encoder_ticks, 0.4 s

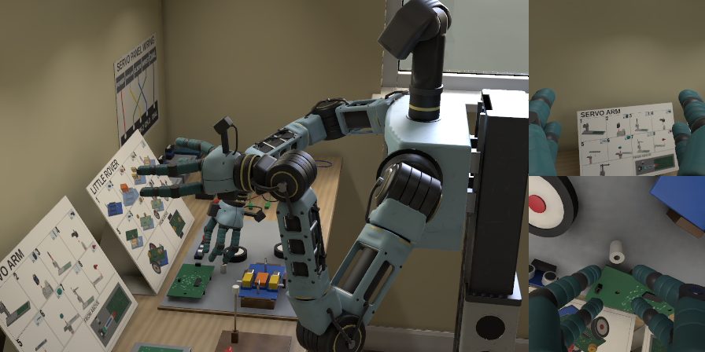R joints 69 45 -88 102 63 -64 -60, 514 -133 66, 28 17 -95, -51 86 0, 28, tips 19 -22 131, 19 22 131, -19 22 131, -19 -22 131. L joints 24 29 38 136 58 -85 88, 471 372 485, 98 -19 -7, -19 -98 3, 112, tips 19 66 131, 19 -66 131, -19 -66 131, -19 66 131. Torso joints 679. Base. Camera 81 1598 980, 17 -91 -37, -98 -18 0
2834,2560,1049,3209,2770,1319,1367,28,19,-22,131,19,22,131,-19,22,131,-19,-22,131,2323,2378,2484,3593,2708,1076,3053,112,19,66,131,19,-66,131,-19,-66,131,-19,66,131,679,0,0,2048

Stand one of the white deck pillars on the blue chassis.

2820,2547,1019,3182,2749,1359,1373,29,19,-22,131,19,23,131,-19,22,131,-19,-23,131,2321,2377,2485,3593,2708,1076,3052,112,19,66,131,19,-66,131,-19,-66,131,-19,66,131,680,0,0,2048
